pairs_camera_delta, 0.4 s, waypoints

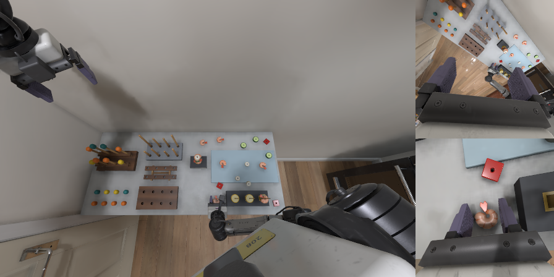R 48 340 834, 0 -36 93, 100 0 0, 47. L -333 -129 360, 0 36 93, 86 -47 18, 94. Base. Head -30 69. Camera 925, 0 -36 -93

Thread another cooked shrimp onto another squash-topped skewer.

R: position x=+0 y=+0 z=+3 rotation rx=-0.4 ry=+0.0 rz=+0.0 grip=-6 | L: position x=+0 y=+0 z=+0 | base forward=+0 left=+0 turn_left=+0.0
